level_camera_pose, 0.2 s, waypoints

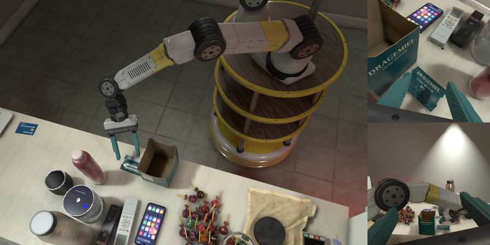R -47 617 862, -22 7 -97, -96 -20 20, 110. L -256 969 413, 10 76 -65, -99 0 -16, 62. Camera 1042, -4 87 49, 100 5 0
R488654466478507403404480520110 L436742353510576435401500484062

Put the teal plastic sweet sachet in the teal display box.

L436748351510576435401500484062
